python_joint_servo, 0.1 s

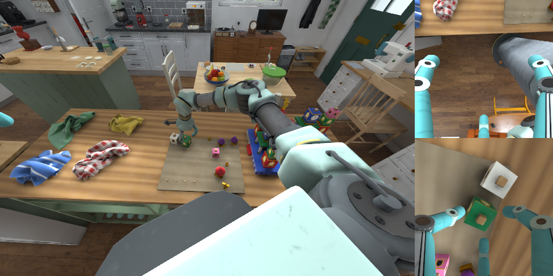R joints 83 24 -106 70 -114 74 -107, 616 -150 85, 12 6 -99, 71 -70 5, 68, tips 0 -42 146, 36 21 147, -36 21 147. L joints 136 49 -94 104 -109 144 -85, 371 261 532, 0 0 -100, 0 -100 0, 142, tips 0 82 147, 71 -41 147, -71 -41 147. Torso joints 500. Base. Head -26 49. Camera 96 -33 671, 58 -28 -76, -44 -90 0
right.servo_j([1.450, 0.413, -1.844, 1.228, -1.995, 1.298, -1.870])
right.gripper.move(0.068)
right.move_thumb(0.000, -0.042, 0.146)
right.move_index(0.036, 0.021, 0.147)
right.move_middle(-0.036, 0.021, 0.147)
left.servo_j([2.377, 0.851, -1.642, 1.818, -1.895, 2.515, -1.488])
left.gripper.move(0.142)
left.move_thumb(0.000, 0.082, 0.147)
left.move_index(0.071, -0.041, 0.147)
left.move_middle(-0.071, -0.041, 0.147)
torso.move(0.500)
base.move(0.000, 0.000, 0.000)
head.move(-0.452, 0.862)

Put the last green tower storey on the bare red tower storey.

right.servo_j([1.408, 0.399, -1.845, 1.190, -2.002, 1.261, -1.873])
right.move_thumb(0.000, -0.043, 0.146)
right.move_index(0.037, 0.021, 0.147)
right.move_middle(-0.036, 0.022, 0.147)
head.move(-0.450, 0.862)
